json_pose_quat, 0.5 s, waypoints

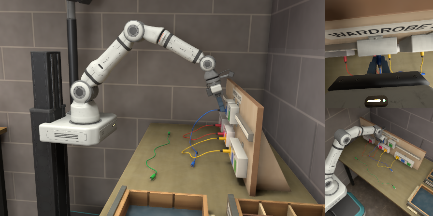R 753 7 193, 35 3 -94, 9 -100 0, 12. Base. Camera 729 -1375 476, -18 96 -21, 98 19 2
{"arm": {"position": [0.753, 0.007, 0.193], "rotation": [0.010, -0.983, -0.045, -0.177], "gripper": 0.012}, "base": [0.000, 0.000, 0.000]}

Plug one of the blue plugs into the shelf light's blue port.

{"arm": {"position": [0.753, 0.007, 0.194], "gripper": 0.026}}
